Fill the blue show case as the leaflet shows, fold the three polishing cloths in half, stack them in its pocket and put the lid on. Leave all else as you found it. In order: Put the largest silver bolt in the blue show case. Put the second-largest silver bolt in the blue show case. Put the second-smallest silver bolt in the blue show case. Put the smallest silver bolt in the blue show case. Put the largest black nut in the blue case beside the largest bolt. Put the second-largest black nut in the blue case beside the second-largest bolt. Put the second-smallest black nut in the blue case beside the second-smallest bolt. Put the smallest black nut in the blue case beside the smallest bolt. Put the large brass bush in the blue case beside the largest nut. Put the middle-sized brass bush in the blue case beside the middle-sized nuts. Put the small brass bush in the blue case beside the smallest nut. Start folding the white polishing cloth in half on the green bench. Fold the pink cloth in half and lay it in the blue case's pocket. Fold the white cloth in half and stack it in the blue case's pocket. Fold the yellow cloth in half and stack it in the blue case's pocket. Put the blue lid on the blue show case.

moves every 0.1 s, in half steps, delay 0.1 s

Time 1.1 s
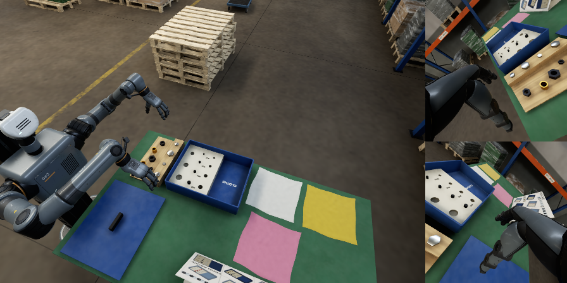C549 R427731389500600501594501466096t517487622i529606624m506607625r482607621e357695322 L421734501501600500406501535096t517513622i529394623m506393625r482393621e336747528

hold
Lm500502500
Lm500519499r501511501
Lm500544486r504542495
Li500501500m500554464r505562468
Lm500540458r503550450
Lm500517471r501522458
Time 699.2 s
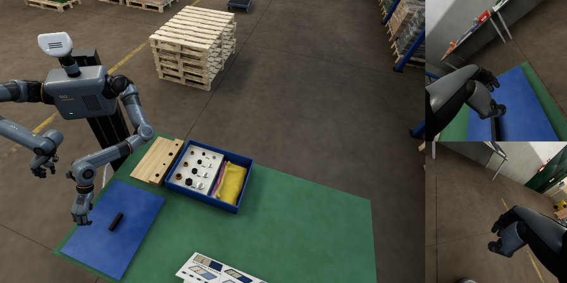C549 R303747403500600501409500459022t517528624i525566625m506566624r486566621e257647422 L366751353500600500510500599044t517483624i526423625m506423625r485423621e415726453

L532510502500466498500e502504504
L530510502500466498500e500502502
L528510500500466500500
L526512500500466500500
L524512502500466500500
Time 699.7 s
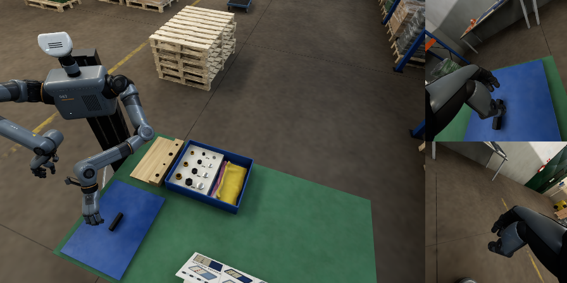C549 R303747403500600500409500459022t517528624i525566625m506566624r486566621e257647422 L375754353499600500476500597044t517483624i526423625m506423625r485423621e414728454

L524512502500466498500
L524514502500466498500
L520514502500466500500
L520516502500466500500
L518516502500466500500
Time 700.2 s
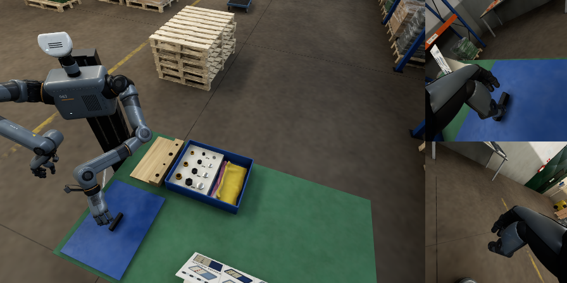C549 R303747403500600501409500459022t517528624i525566625m506566624r486566621e257647422 L381758354499600500446500584044t517483624i526423625m506423625r485423621e411730454

L516516504500466500500
L514516504500466500500
L514518502500466498500
L514518502500466498500e482496488
L514516504500466500500
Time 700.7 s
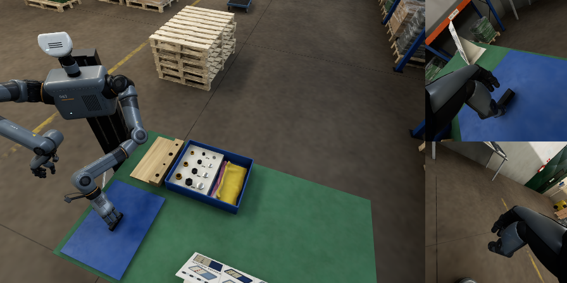C549 R303747403500600500409500459022t517528624i525566625m506566624r486566621e257647422 L386763354499600500421500562044t517483624i526423625m506423625r485423621e405731452

L512514502500470500500
L510512502500474500500
L510510502500478500500
L508510502500484500500
L506508502500488500500
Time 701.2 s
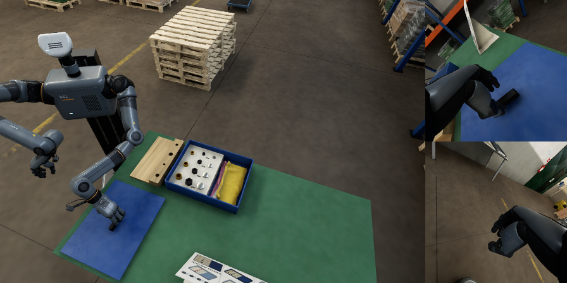C549 R303747403500600500409500459022t517528624i525566625m506566624r486566621e257647422 L389767355499600500408499539044t517483624i526423625m506423625r485423621e400730449

L504504500500490500500
hold
L500500500
hold
hold
L500506500t500495500i500505500m500505500r500505500
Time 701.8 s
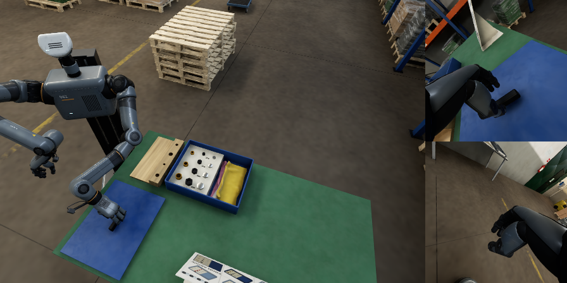C549 R303747403500600501409500459022t517528624i525566625m506566624r486566621e257647422 L390768355499600500406499534044t517483624i526423625m506423625r485423621e399730449

L500514500
L500518500t500495500i500505500m500505500r500505500
L500522502t500496500m500501500
L500524502t501487498i499506499m500504499
L500524500498500500500t500498500i500502500m500502500
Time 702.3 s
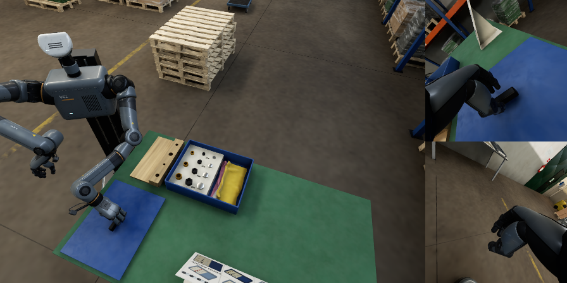C549 R303747403500600501409500459022t517528624i525566625m506566624r486566621e257647422 L390772355499600500406499534032t517477624i526429625m506428625r485429621e398731449

L500522500t500503500i500499500m500501500
L500520500m500499501
L500514500m500499500
L500510500
hold
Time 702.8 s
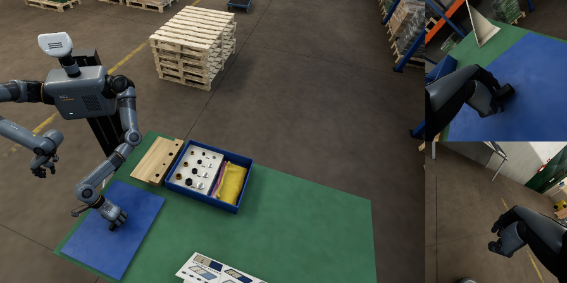C549 R303747402500600501409500459022t517528624i525566625m506566624r486566621e257647422 L390778355499600499406499534032t517477623i526429624m506429625r485429621e397732450

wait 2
Lt500495500i500504500m500505500r500505500
hold
Li500504500m500505500r500505500
Lt500497500i500504500m500505500r500505500
Lt500497500i500504500m500505500r500505500
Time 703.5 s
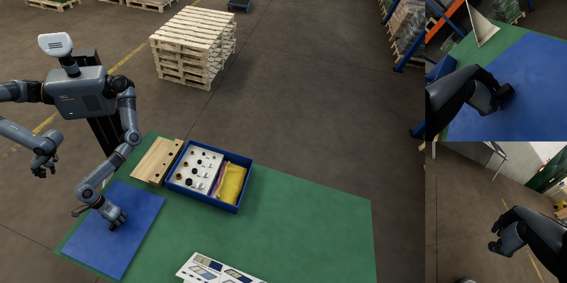C549 R303747403500600501409500459022t517528624i525566625m506566624r486566621e257647422 L390778355499600499406499534023t517473623i525433624m506434625r486434621e397732450

Lt500497500i500504500m500505500r500505500
Lt500496500i500504500m500505500r500505500
Lt500501500i500504500m500500499r500501500
Li500504500m500499499
Lt500498500i500500499m500502500r500502499
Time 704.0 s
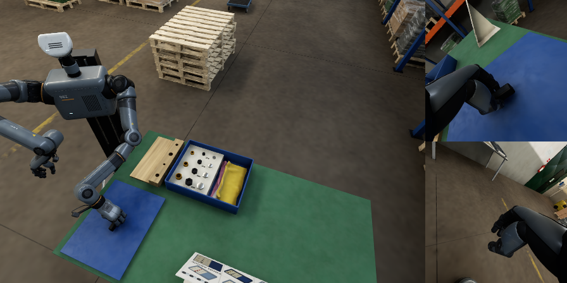C549 R303747403500600501409500459022t517528624i525566625m506566624r486566621e257647422 L390778355499600499406499534016t517471624i525439625m506439625r486439622e397732450

Lt501483495i499507497m500507498r500503499
Lt503469488i499516494m500511496r500505498
Lt505460481i498522491m500513494r501506498
hold
Lm500513494
Lt506462481r501507498
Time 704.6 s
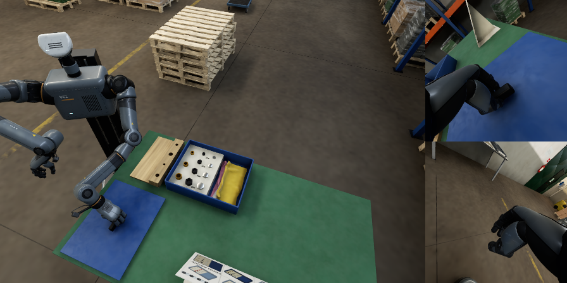C549 R303747403500600501409500459022t517528624i525566625m506566624r486566621e257647422 L390778355499600499406499534012t516468623i525440624m506440625r486440621e397732450

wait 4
L500496500
L500490502
L500482502
L500474500
L500468500
L500462502
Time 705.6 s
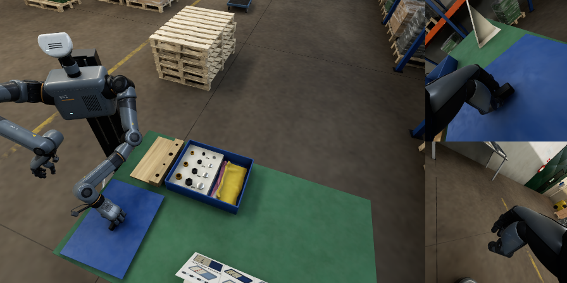C549 R303747402500600501409500459022t517528624i525566625m506566624r486566621e257647422 L390775355499600499406499534012t517468623i525440624m506440625r486441621e398732450

L500458502
L500456502
L502454502e512484492
L502450502
L502448504
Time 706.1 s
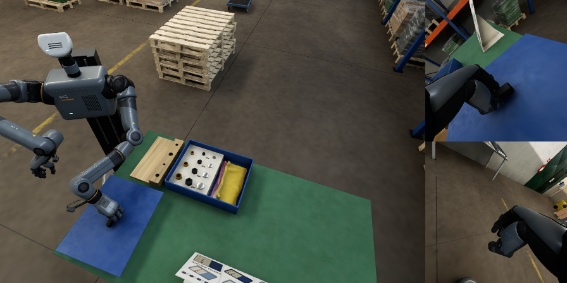C549 R303747402500600501409500459022t517528624i525566625m506566624r486566621e257647422 L390764355499600499406499534012t517468623i525440624m506440625r486441621e400730449

L500450504
L500456502
L502460502
L502462502
L502466502
